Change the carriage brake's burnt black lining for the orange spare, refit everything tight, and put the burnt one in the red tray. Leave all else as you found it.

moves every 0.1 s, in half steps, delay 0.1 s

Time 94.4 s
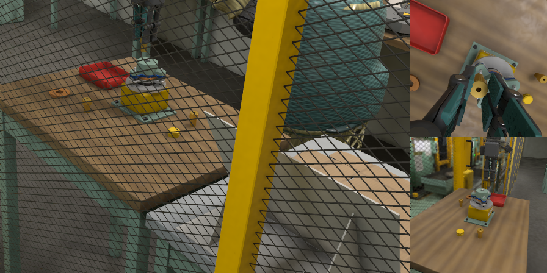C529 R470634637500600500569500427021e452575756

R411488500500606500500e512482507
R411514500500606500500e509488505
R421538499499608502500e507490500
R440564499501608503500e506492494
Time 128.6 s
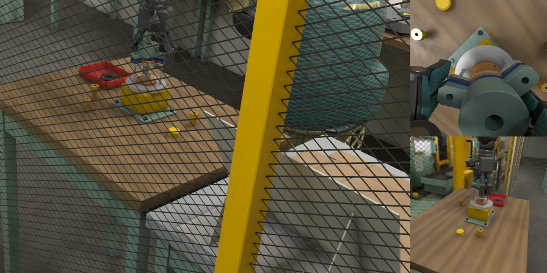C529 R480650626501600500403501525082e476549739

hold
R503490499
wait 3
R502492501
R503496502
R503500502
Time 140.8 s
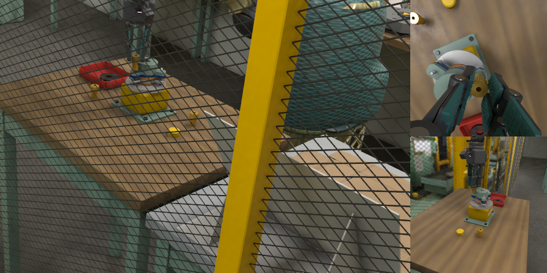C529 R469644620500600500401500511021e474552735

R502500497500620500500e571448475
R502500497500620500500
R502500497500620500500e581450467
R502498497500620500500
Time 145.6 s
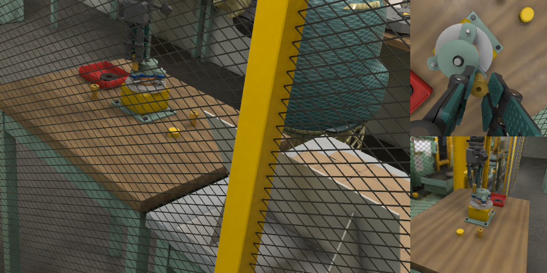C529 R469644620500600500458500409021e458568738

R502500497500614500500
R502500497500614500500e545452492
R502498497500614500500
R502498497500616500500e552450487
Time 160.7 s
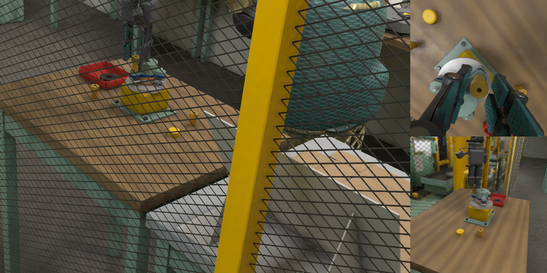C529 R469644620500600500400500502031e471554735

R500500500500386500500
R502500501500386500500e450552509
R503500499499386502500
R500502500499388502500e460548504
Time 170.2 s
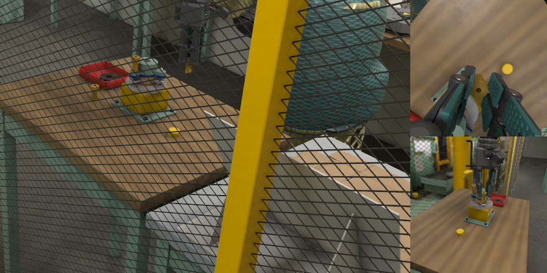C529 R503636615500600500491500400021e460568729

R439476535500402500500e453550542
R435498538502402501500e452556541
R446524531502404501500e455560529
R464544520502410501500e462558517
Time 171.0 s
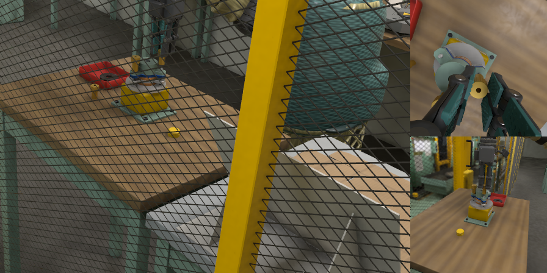C529 R486641625500600501583500445021e447586737

hold
hold
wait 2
R500500500
R500504500
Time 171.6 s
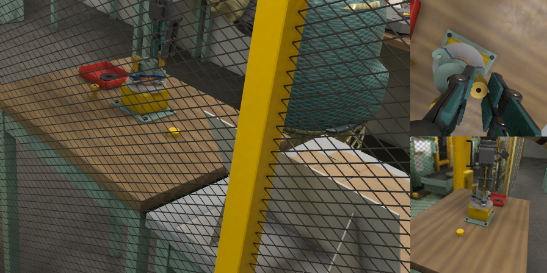C529 R486641625500600500583500444021e447586738

R500506500
R503508499
R503508499
R501508498
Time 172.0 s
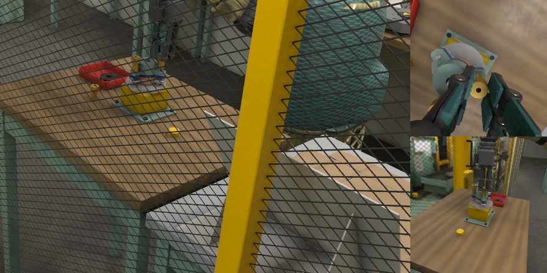C529 R486643625500600501583500444021e447586737

R500506500
hold
hold
R500502500497504501500
R500504500497514501500
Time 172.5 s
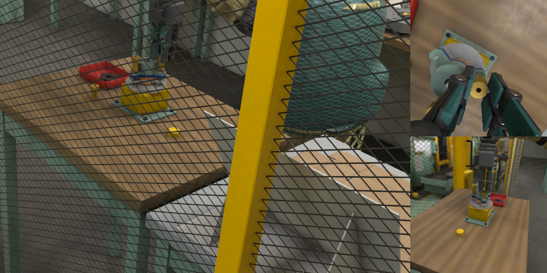C529 R486644625500600500583500444021e447586738

R500504500500550500500e506488501
R500504500501588498500
R500504500500606500500e519468504
R500504500500610500500
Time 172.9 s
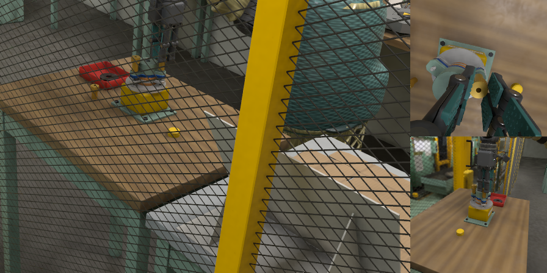C529 R486644625500600500550500413021e449581739

R500504500500610500500e523462505
R500502500500610500500
R500502500501610498500e527460502
R500502500500610500500
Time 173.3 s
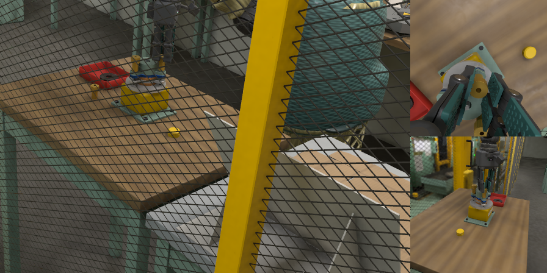C529 R486644625500600499471500404021e455573740

R500502500500610500500e533456499
R500502500502612501500
R500502500501614498500e542452497
R500502500501614498500
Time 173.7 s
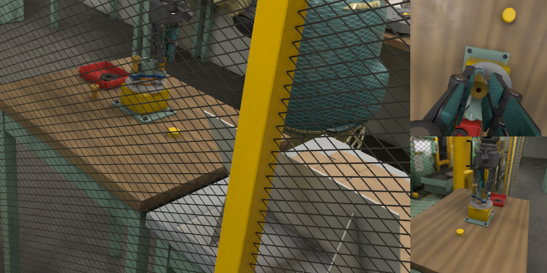C529 R486644625500600499410500457021e463563740

R500502500500614500500e548450494
R500502500502618501500
R500502500503618499500e563444489
R500502500502618501500
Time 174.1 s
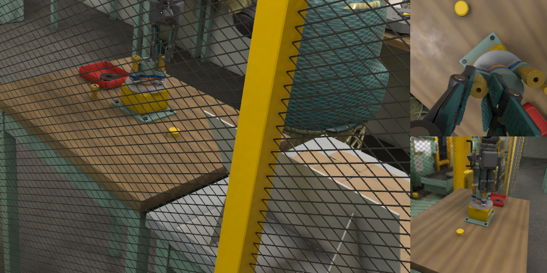C529 R486644625500600499409501541021e474551739

R502502501500618500500e573444484
R503502499500620500500
R501502498502620501500e586446475
R503502499502620501500
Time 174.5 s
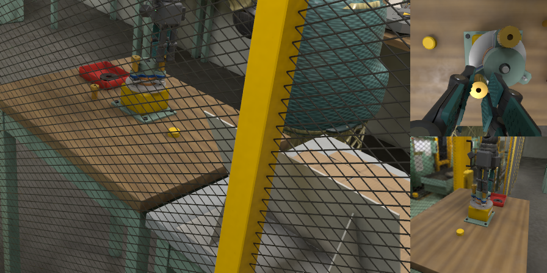C529 R486644625501600499474501597021e491539735

R502502501500620500500e600452467
R502502501502618501500
R503502499502620501500e607462455
R503502499502620501500
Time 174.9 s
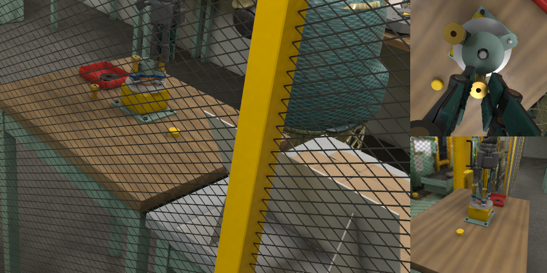C529 R486644625501600499559500581021e512530728

R503502499502612501500e605476451
R503500499502570501500
R501500498502526501500
hold
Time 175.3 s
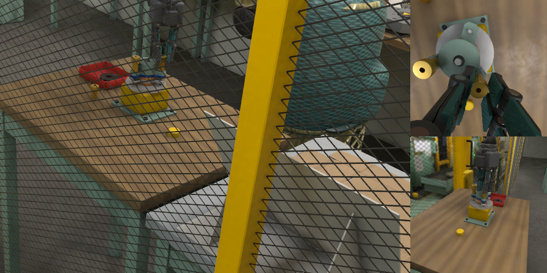C529 R486644625500600500596500528021e526527722

hold
R502502501500448500515
R502502501500398500510e411518539
R499502502502380501500e390528546
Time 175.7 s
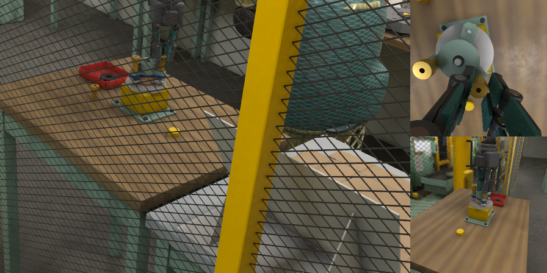C529 R487644625500600500586500551033e517528726

R498498499502380501500
R502498497500380500500e396542537
R501500498500382500500
R499500502500380500500e402552530
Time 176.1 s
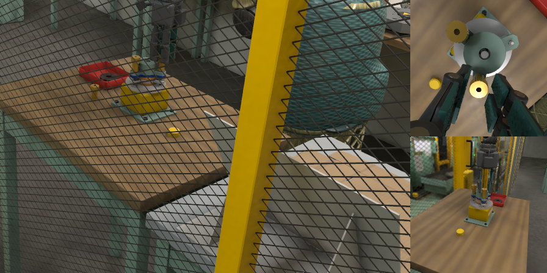C529 R487644625500600500514500599031e496537734

R500500500500380500500
R500500500500380500500e412560522
R500500500500382500500
R500500500500382500500e426560511
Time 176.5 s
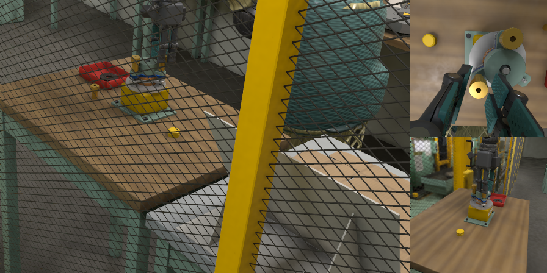C529 R486644625500600500431500573031e477549739

R503500499502380501500
R501502498502384501500e441558504
R501500498500384500500
R500500500500386500500e451554503
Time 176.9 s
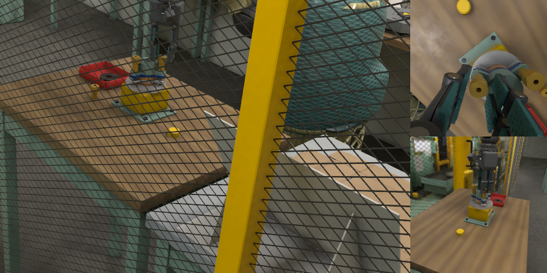C529 R487644625500600500400500494031e464561740

R500500500500386500500
R502502501502388501500e460550497
R502500501502390501500
R500500500500392500500e467546496
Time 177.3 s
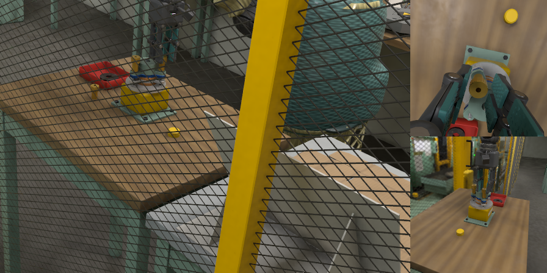C529 R486644625500600500438500421031e456571740

R501500498500390500500
R501502498500390500500e473544495
R500500500500392500500
R500500500500392500500e476540493
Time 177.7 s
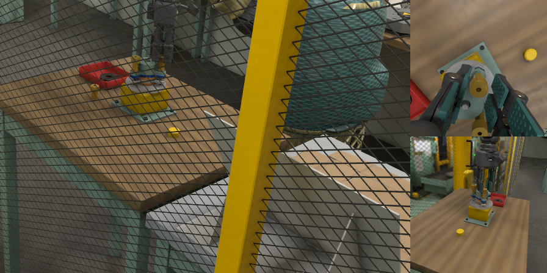C529 R486644625500600500516500401031e450580739

R501500498500392500500
R500502500500406500469e483534494
R502500501500482500500
R502500501500564500500e511480502
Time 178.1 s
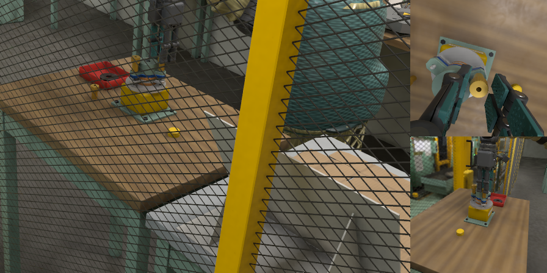C529 R486644625500600500575499434023e447586738

R502498501502602501500
R502498501500610500500e523460505
R502498501500610500500
R502498501501610498500e527460502
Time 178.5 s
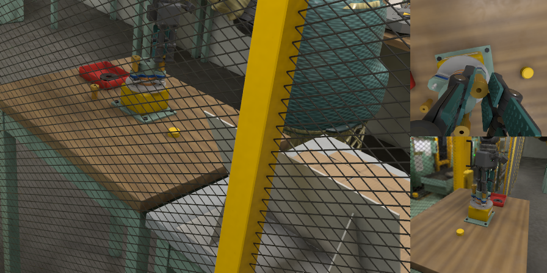C529 R486645625500600499511499401021e451578739

R503498499500608500500
R503498499500608500500e529458502
R501498498500610500500
R501498498500610500500e535454500
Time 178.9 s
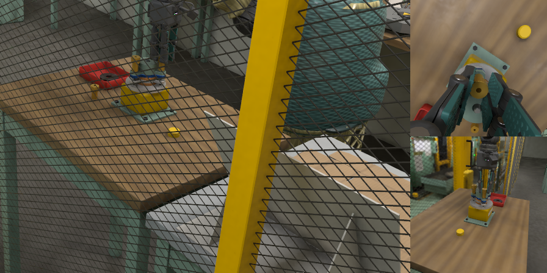C529 R486645625500600500435500424021e458569740

R501498498500614500500
R501498498501614498500e544450496
R501498498501614498500
R501498498500614500500e553448494
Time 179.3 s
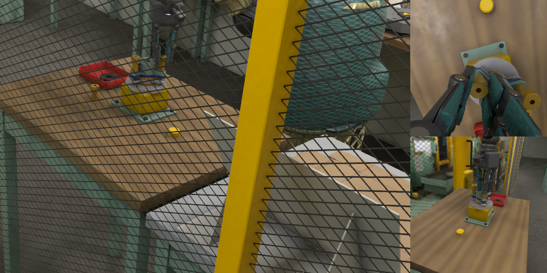C529 R486645625500600500400500497021e467558740

R501498498500616500500
R501498498500616500500e565444490
R501498498502618501500
R501498498500618500500e579444482
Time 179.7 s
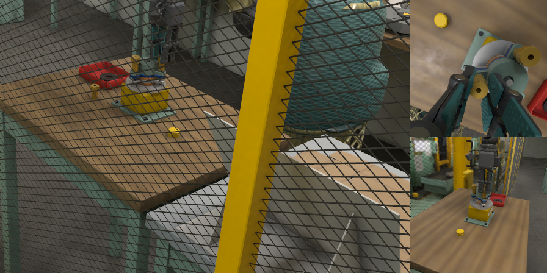C529 R486645625500600500433501575021e481546738

R501498498500618500500
R501498498502620501500e590446475
R503500499502622501500
R503500499502620501500e603452465
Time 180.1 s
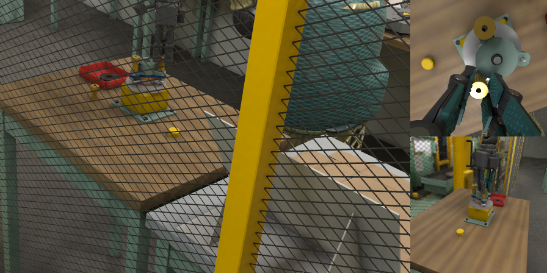C529 R486645625501600500517500599021e499535733

R503500499502618501500
R502500501502618501500e609466456
R503500499502614501500
R502500501502576501500e569486467
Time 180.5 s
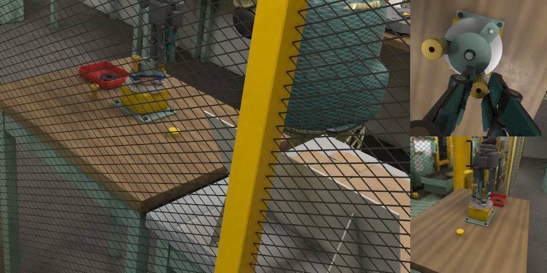C529 R486645625501600499587500549021e521527724

hold
R502500501502504501500
hold
R503500499502494501514
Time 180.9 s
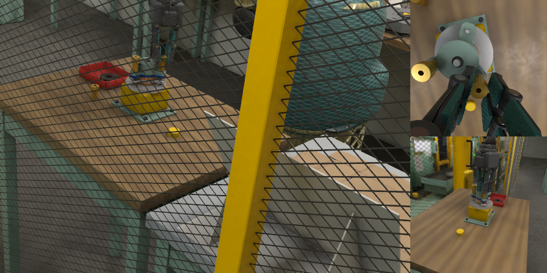C529 R486645625500600500596500527021e525527722

R502500501502454501510
R502500501500406500500e417518536
R500500500500384500500e392530547
R497500501500380500500
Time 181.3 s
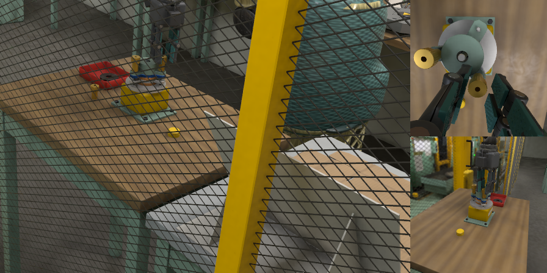C529 R487645625500600500574500567031e510530728

R501498498500380500500e396542537
R501498498502380501500e399548532
R499500502502382501500
R500502500500380500500e408556524
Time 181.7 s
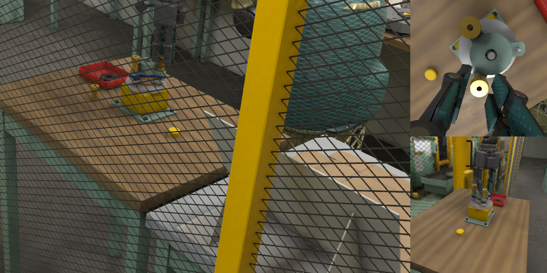C529 R487644625500600500493500600031e490540735

R503500499500382500500
R500500500500380500500e421560515
R500500500500384500500
R500500500500384500500e435560507
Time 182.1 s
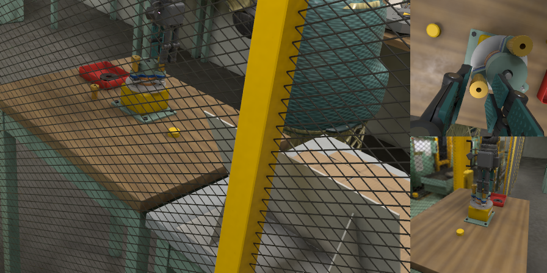C529 R487644625500600500418500558031e473552739

R500500500502386501500
R501502498502388501500e448556501
R501500498500386500500
R500500500500384500500e455552501
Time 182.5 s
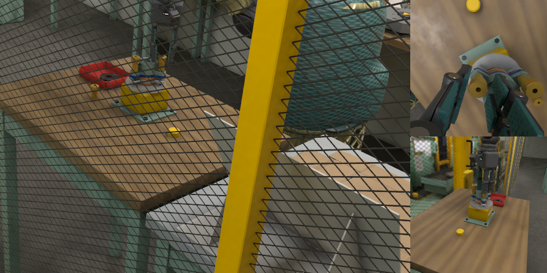C529 R487644625500600500403500477031e461564740

R500500500500386500500
R503502499502390501500e465546495
R500500500502392501500
R500500500500392500500e470544496
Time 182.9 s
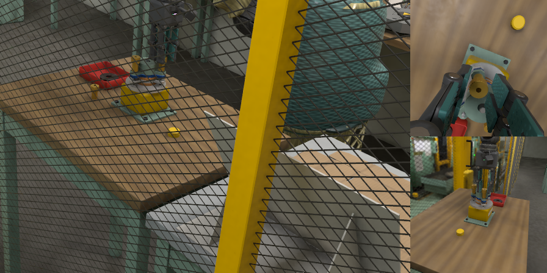C529 R486645625500600500453500412031e454574739

R500500500500392500500
R500500500500392500500e475542494
R501500498500390500500
R503502499500392500500e479540492
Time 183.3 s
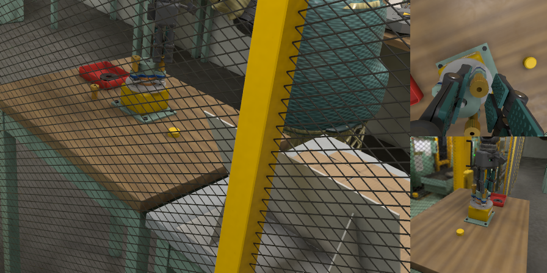C529 R486644625500600500531500405031e448583738

R502500501502398501469
R500500500500464500500
R501500498500550500500e508484502
R500500500500598500500
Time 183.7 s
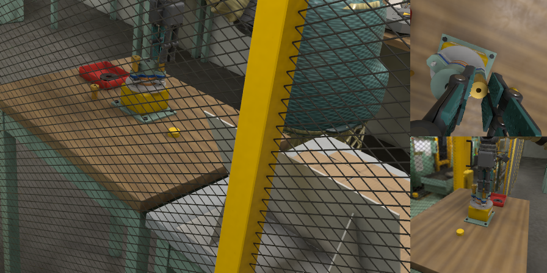C529 R486644625500600500569500427021e447585738

R500500500500610500500e520464505
R500500500500612500500
R500500500500610500500e523462505
R500500500500608500500
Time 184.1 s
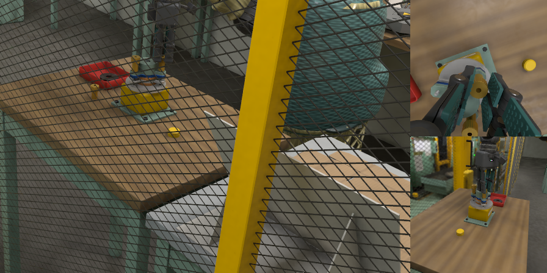C529 R486645625500600500495500400021e452577739

R500500500500608500500e528458503
R500500500500610500500
R500500500500610500500e535456500
R501500498500608500500
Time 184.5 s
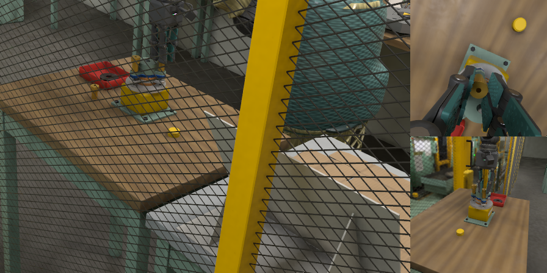C529 R486645625500600500424500435021e458568740

R501500498500610500500e540452499
R501500498500612500500
R500500500501614498500e550448495
R501500498501614498500e554448493
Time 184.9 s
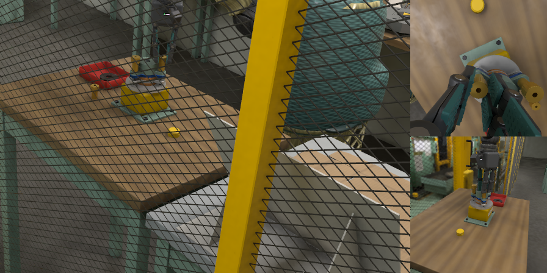C529 R486645625500600499401500512021e468557740

R501500498500616500500e560446490
R503500499502618501500
R503500499502620501500e575442485
R503500499500618500500
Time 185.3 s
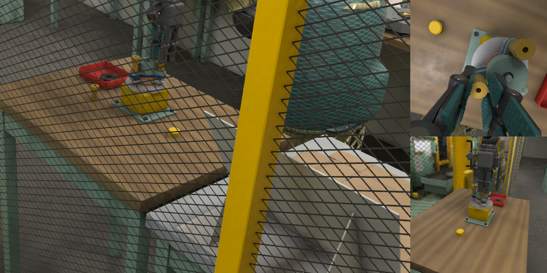C529 R486645625500600500446500584021e482545737

R503500499500620500500e587446476
R503500499502620501500
R503500499502620501500e600450467
R503502499502620501500
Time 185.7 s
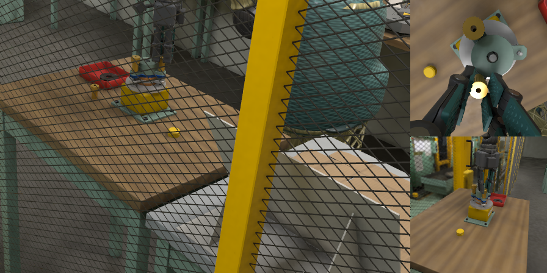C529 R486645625500600500532500595021e501534732

R503502499500620500500e606462457
R503502499500618500500
R503500499502588501500e584480462
R503500499502542501500
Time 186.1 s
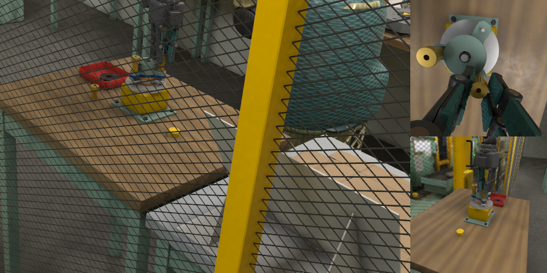C529 R486645625501600499593500537021e522527724

hold
hold
R503500499500448500514
R503500499502398501510e409522538
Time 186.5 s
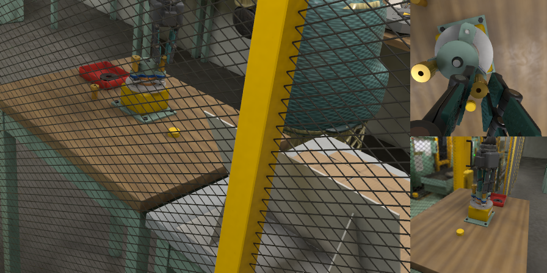C529 R486645625500600500595500531021e520528724

R503500499500380500500
R500500500500380500500e390540543
R500500500500380500500
R498500499500380500500e397552531
